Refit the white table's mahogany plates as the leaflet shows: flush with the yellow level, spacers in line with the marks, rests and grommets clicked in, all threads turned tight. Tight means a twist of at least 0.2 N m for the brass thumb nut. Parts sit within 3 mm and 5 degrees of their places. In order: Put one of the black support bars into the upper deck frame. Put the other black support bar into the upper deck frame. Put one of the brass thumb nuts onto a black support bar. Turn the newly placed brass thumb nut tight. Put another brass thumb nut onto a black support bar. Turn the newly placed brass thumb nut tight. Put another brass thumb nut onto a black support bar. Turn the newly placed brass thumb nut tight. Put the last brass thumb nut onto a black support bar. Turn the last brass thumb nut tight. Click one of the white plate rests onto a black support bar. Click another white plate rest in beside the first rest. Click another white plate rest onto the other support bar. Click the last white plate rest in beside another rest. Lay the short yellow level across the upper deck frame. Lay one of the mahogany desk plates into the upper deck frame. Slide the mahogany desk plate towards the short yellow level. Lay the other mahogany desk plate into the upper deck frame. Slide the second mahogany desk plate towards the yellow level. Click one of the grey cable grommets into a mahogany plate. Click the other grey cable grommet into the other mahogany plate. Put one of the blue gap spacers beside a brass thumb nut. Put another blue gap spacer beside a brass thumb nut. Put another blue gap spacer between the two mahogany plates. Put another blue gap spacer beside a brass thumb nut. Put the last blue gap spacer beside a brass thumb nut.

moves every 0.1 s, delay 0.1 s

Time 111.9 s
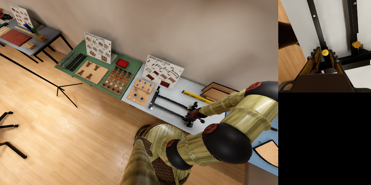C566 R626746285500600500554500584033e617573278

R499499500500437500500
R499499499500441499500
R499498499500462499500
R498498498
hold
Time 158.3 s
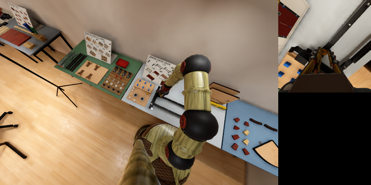C566 R569746347500600499516500401023e565577311

R501497500501563500500
R501497500501563500500
R502497499501564500510
R502497499501564500509
R502497499501559500500
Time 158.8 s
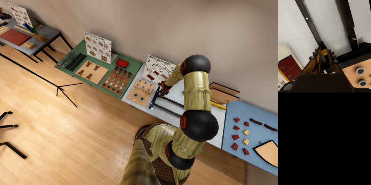C566 R569746347500600500418500443023e566577311

R501497499500538500500
R501497499500516500500
hold
hold
hold
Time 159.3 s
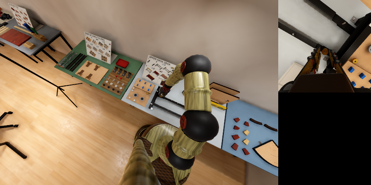C566 R569745347500600500401500485032e565577311

hold
hold
hold
R501499498500475500500
R501499498500450500500
R500498498500438499500
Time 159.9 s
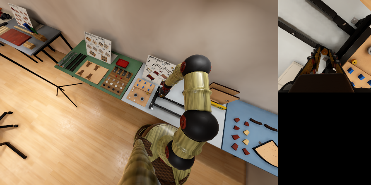C566 R569745347500600500404500474032e565577311

R500498499501437499500
R500498499500436500500
R501498499500437500500
R501498499500437500500
R501499498500437500500
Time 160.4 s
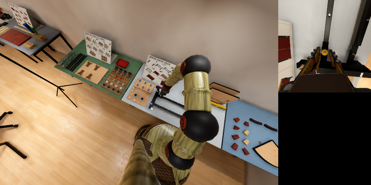C566 R569745347500600500481500402032e565577311

R500498498500437499500
R500498499500437499500
R500498499500436500500
R501498499500436500500
R501498499500437500500
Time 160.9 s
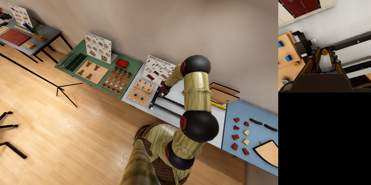C566 R569745347500600500580500440032e565577311

R501499499500437499500
R500499499500437499500
R500498498500437499500
R500498499500437500500
R501498499500436500500
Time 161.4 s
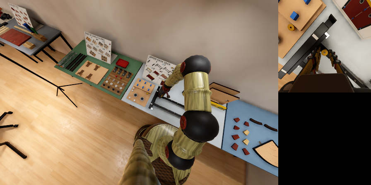C566 R569745347500600500589500546032e565577310

R501498499500437500500
R500498499500437499500
R500498499500437499500
R500498498500436500468
R500498498500437500500
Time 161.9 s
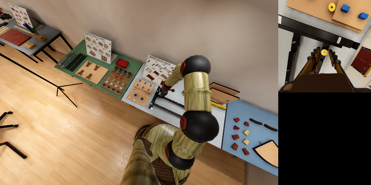C566 R569745347500600500498500600032e565577311

R501499498500441500500
R501499499500462500500
R500498499500484500500
R500498499
hold
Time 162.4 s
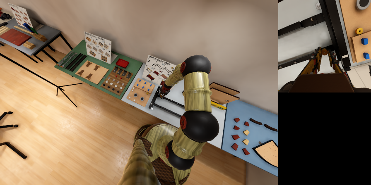C566 R569745347500600500427500568024e565577311

hold
hold
R500498499501525500500
R500498499501549500500
R500498499501561501500
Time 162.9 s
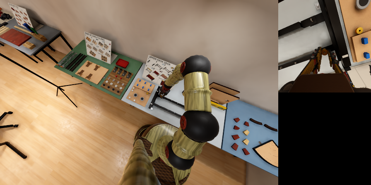C566 R569745347500600500435500576023e565577310

R500498499501562501500
R500498499501562501500
R500498499501562501500
R500498499501562501500
R500498499501562501500
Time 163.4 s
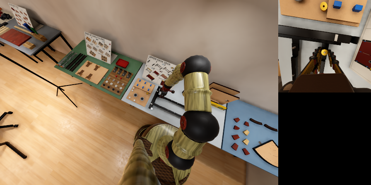C566 R569746347500600500537500593023e565578310

R500498500501562501500
R500498500501563501500
R500498500500563501500
R500498500501562501500
R501498500501562501500
